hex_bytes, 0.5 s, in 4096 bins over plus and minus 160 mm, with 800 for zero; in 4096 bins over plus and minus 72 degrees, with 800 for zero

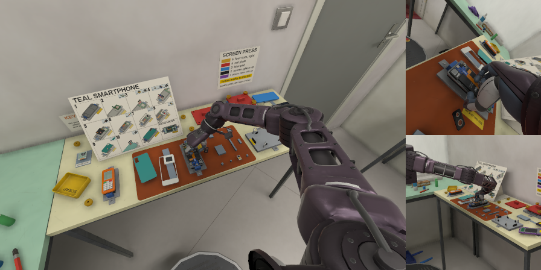R -30 561 398, -8 100 -3, -89 -9 -45, 15, tips 14 20 89, 14 58 89, 5 37 63, -8 34 55, -18 33 50. Base. Head -20 49. Camera 583, 0 75 66, 100 0 0

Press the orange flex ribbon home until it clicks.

7F08047B7800800800C397F27EE80C7F782E82B800800800800800800800800800800800800800800
